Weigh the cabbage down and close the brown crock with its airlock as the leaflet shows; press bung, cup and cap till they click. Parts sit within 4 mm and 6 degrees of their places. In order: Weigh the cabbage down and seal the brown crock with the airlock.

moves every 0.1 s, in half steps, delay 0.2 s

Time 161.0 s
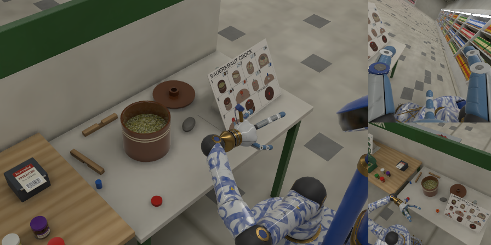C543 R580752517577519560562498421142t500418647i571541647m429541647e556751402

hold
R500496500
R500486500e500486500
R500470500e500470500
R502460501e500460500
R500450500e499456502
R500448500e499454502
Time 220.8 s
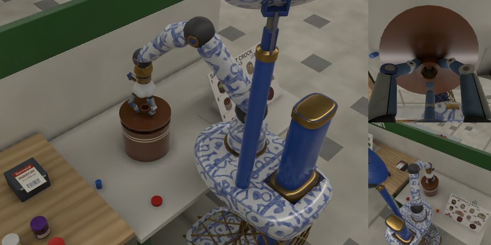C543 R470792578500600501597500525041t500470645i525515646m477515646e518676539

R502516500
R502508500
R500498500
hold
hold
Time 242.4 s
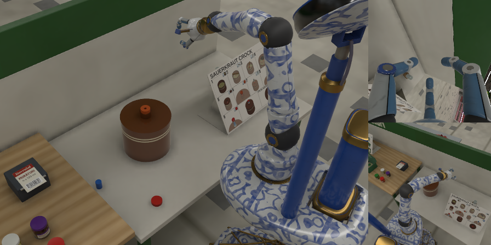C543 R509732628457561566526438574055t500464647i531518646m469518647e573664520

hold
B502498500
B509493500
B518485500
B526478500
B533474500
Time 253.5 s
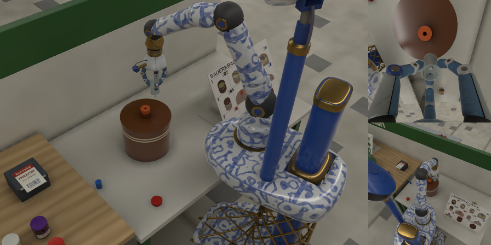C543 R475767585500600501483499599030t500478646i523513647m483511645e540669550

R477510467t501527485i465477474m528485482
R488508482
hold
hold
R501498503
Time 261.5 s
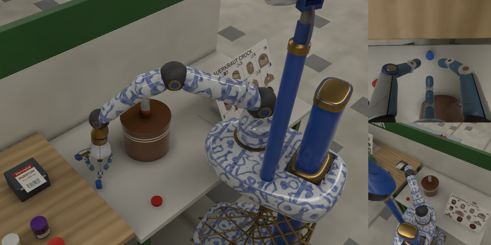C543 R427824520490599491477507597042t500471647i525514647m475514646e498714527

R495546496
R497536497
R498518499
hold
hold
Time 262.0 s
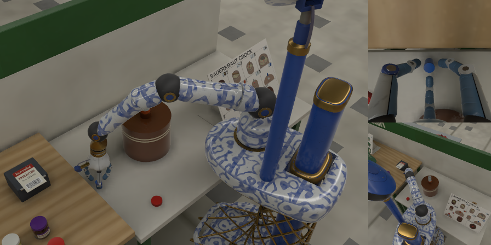C543 R425836519490599491477506597042t500471647i525514647m475514646e495723526

Rt500503500i497499500m502499500
Rt500505500i495497500m504498500
Rt500505500
Rt500505500i495497500m504498500
Rt500505500i495497500m504498500
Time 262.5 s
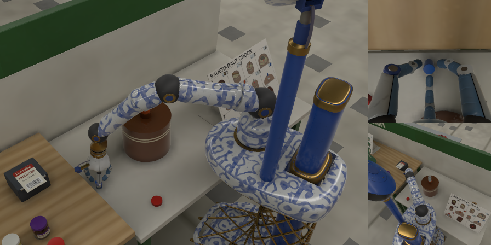C543 R425836519489599491477506597034t500475647i521512647m478513646e495723527

Rt500505500i495497500m504498500
Rt500505500i495497500m504498500
Rt500505500i495497500m504498500
Rt500501499i498499499m501499499
Rt500504498i494497497m505497498
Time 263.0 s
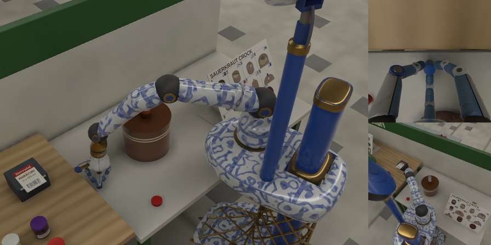C543 R425836519489599491477506597022t500482647i516509647m482511647e495722527

Ri493496496m507496497
Rt500505498m506496497
hold
hold
R500478500
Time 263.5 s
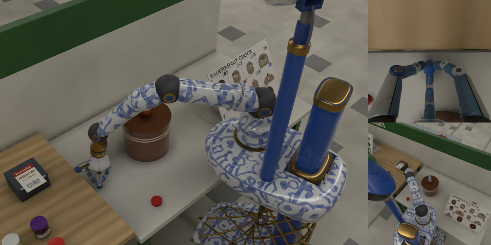C543 R425836519490599491477506597021t500482647i515509647m483510646e495722527

R502454501
R509436504
R515426511
R522418520
R529414529
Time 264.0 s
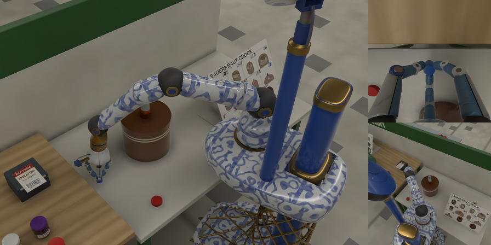C543 R427823520489599491477506597021t500482647i515509647m483510646e499712527

R532416537
R535416545
R538420550
R540424556
R542426561
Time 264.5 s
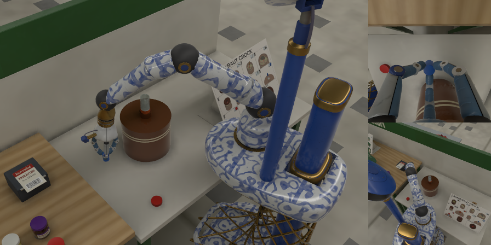C543 R436800531489599491476506597021t500482647i515509647m483510646e510692533

R542430561
R543432563
R543436568
R545438569
R545438569
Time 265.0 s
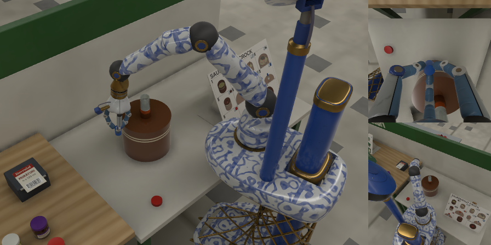C543 R448781548489599491476506597021t500482647i515509647m483510646e525678540

R544440570
R545444573i495496497
R548448572
R546452571500500500500
R540466564
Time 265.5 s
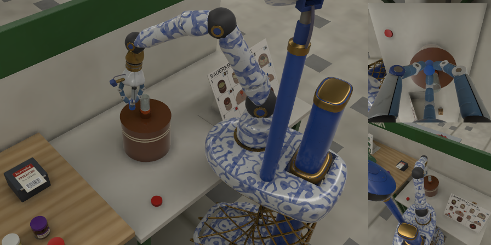C543 R462763569489599491476506597021t500482647i515508646m483510646e538670546

R534484553501500498500
R524504536
R513518521
R504516510
hold
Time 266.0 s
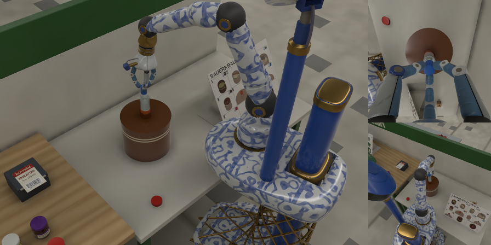C543 R469762579489599491476506597021t500482647i515508646m483510646e542668549

hold
hold
hold
R501514498496500500500
R502526496493500501500
R501526498495500502500
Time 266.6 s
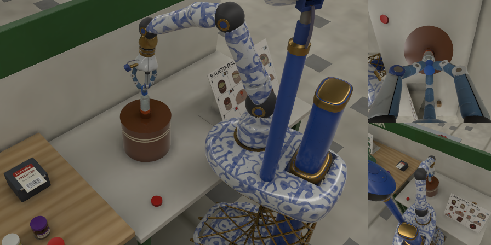C543 R469764579489599490477507597021t500482647i515508646m483510646e541668550

R502524501
R502522501
R500518500
R500510500
hold
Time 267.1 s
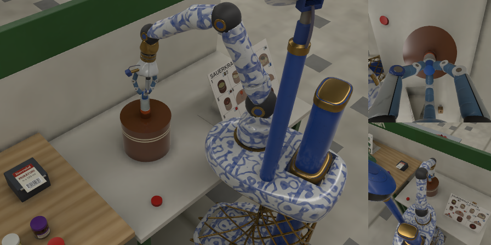C543 R469771579488599488476509597021t500482647i515508646m483510646e539670551

Ri495498498
hold
hold
Rt500503499i497498499m502498499
Rt500499500i500499500m501500500
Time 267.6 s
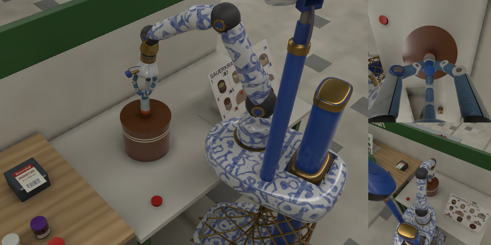C543 R470771579488599488476509597021t500482647i515508646m483510646e539670551

Ri501500500m499500500
Rt500498500i502501500m499501500
Rt500498500m498501500
Rt500497500i502501500m497502500
Rt500495500i506503500m496503500
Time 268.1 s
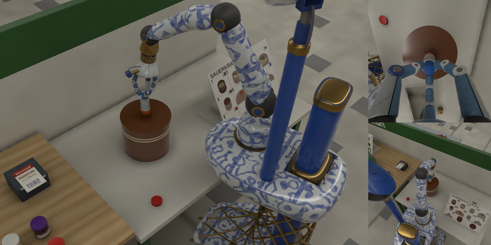C543 R470771579488599488476509597025t500479647i517509647m481511646e539670551

Ri505503500
Ri504503500m499501500
hold
R501488498t500495500i505503500m496502500
R499464497500496500500t500490500i509505500m491505500
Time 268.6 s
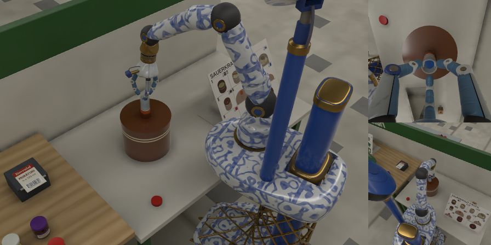C543 R470771579488599488476509597035t500474647i522512647m478513646e539670551

R498452488503494503500t500488500i511506500m489506500
R496456474504492506500i508505500
R491470455505488509500
R486486436507486514500
R485502420508486518500
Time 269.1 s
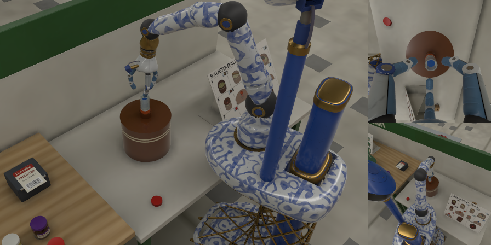C543 R468761573484598490470505595060t500462647i533519647m467519646e545666547

R487516410509484521500
R489528407508482523500
R496536405505482524500
R505540409504482521500
R513544410503482519500
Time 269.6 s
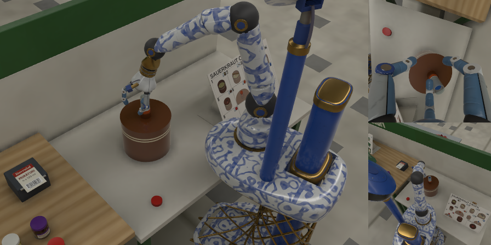C543 R464766549467594494456490589062t500461647i534519647m466519646e552663540

R520548415502482512500
R524548421501482507500
R529552425502482501500
R536558428504482495500
R537564431505482489500
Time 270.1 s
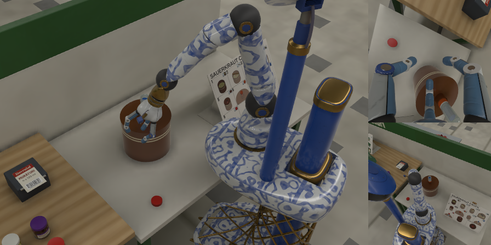C543 R470781524460591490441483579062t500461647i534519647m466519646e551664536

R537566437504482484500
R536568446508482480500
R533574451510484476500
R528578458511484474500
R523580466511484474500
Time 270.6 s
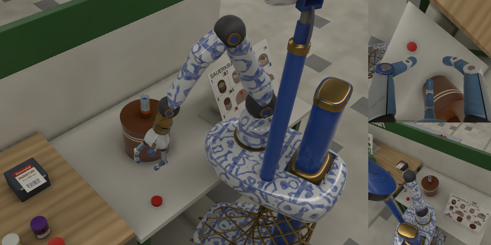C543 R479799509476597491427489568062t500461647i534519647m466519646e537670526

R518582473512484477500
R512580481510484480500
R506570490508486486500
R504554495506490492500
R503534499502494494500
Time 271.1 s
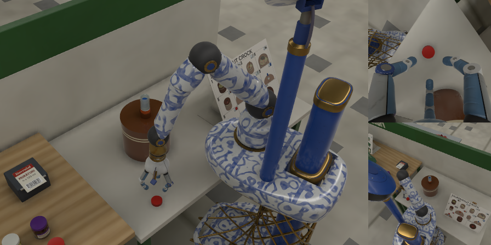C543 R484821502498600499417498555062t500461647i534519647m466519646e520685513

R500514500501496498500
hold
hold
hold
R500498500
hold
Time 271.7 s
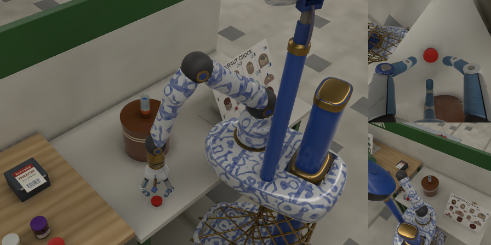C543 R485826502500600500415500553062t500461647i534519647m466519646e517689512

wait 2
R498522499
R495544496
R495554496
R498552499
R500544500
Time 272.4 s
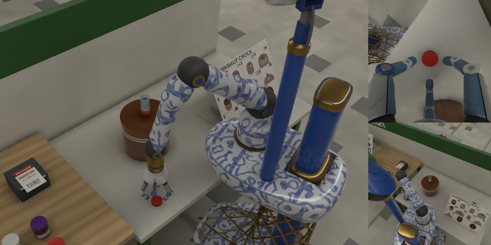C543 R484834502500600501415500553062t500461647i534519647m466519646e513695510

R500534500
R500518500
hold
hold
Rt500503500i498499500m502499500
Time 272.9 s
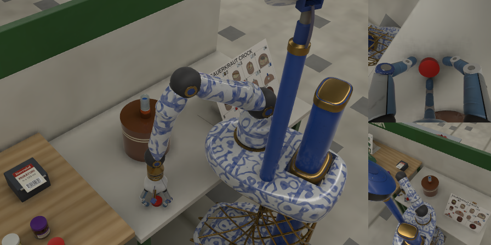C543 R484841502500600500415500553061t500461647i533519647m466519646e509701509

Rt500505500i496497500m504498500
Rt500506500
Rt500506500i496498500m504498500
Rt500506500i496498500m504498500
Rt500506500i496498500m504498500
Rt500506500i496498500m504498500
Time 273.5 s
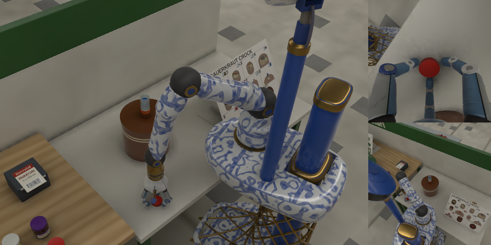C543 R484841502500600500415500553050t500469647i530517647m471517646e509701509

Rt500506500i496498500m504498500
Rt500501500i499500500m504497500
Rt500508497i490494497m509494497
Rt500522489i472484485m527484485
Rt500534479i459476469m540477470
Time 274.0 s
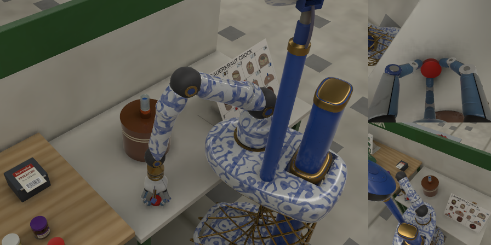C543 R484841502500600500415500553041t500474647i527515647m475515647e509701509

Rt500536476i457475464m542476465
R500500500t500535477i457475465m542476466
Rt500534479
hold
hold
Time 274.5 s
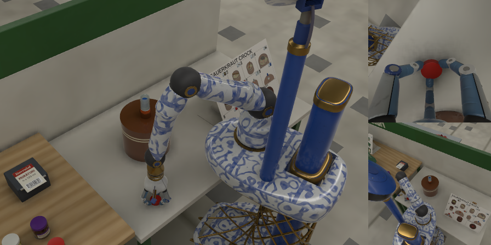C543 R484842502500600500415500553037t500478645i525515646m476514646e509701509

R500478500
R499454502
R499440513
R496434524
R492428540
R490424550500500500500
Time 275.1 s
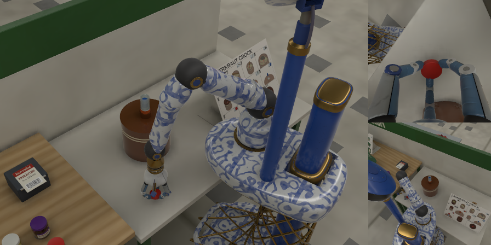C543 R483829504499600500415499553037t500478645i525515646m476514646e515691513

R489422558
R488424564
R488426566t500533480m543477466
R486428566
R485428567
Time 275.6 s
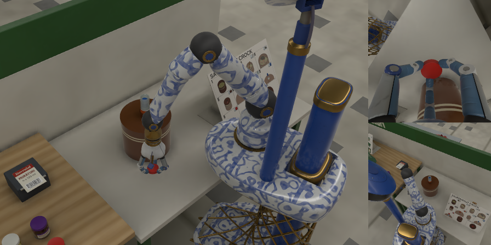C543 R480808521499600500415499553037t500478645i525515646m476514646e526677526

R486430570
R486432570
R486432570
R486432570
R485432572
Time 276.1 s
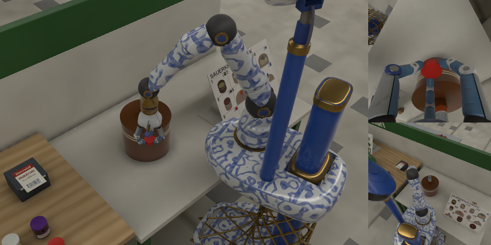C543 R477788540499600500415499553037t500478645i525515646m477515646e537670536

R484434574
R484436574
R484438574
R484444576500500500500
R484454574
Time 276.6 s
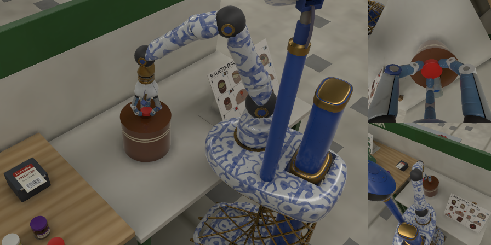C543 R473770560499600500415499553037t500478645i525515646m477515646e542667542

R487466568
R489486558
R490506546
R494522530
R496528514
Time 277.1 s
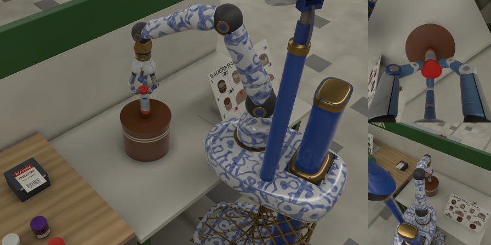C543 R470763578500600500415500553037t500478645i525514646m477515646e539669548

R500520504
Rt500532481i456476466
hold
hold
hold
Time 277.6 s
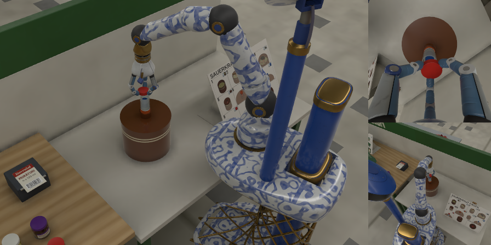C543 R469767580499600500415499553037t500478645i525515646m477515646e537670549

R504514495506500502500
R508530492509500504500
R508532492i456476465
R503528497
R502522501
R500516500
